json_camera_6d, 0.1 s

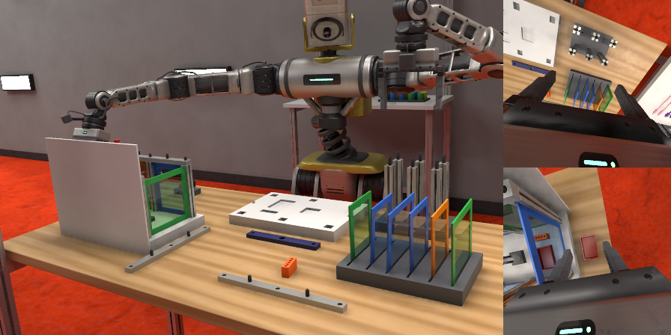R -490 7 1487, -17 98 -12, -83 -8 56, 57. L 358 -143 1145, 7 97 24, 87 6 -49, 110. Base. Camera 477, -7 -97 -24
{"right": {"position": [-0.490, 0.007, 1.487], "rotation": [-0.537, -0.192, -0.821, -0.826, -0.077, 0.559], "gripper": 0.057}, "left": {"position": [0.358, -0.143, 1.145], "rotation": [0.490, -0.240, 0.838, 0.869, 0.061, -0.490], "gripper": 0.110}, "base": [0.000, 0.000, 0.000]}

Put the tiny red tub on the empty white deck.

{"right": {"position": [-0.487, 0.037, 1.494], "rotation": [-0.536, -0.193, -0.822, -0.827, -0.077, 0.557], "gripper": 0.057}, "left": {"position": [0.357, -0.143, 1.144], "rotation": [0.489, -0.240, 0.838, 0.869, 0.061, -0.490], "gripper": 0.110}, "base": [0.000, 0.000, 0.000]}
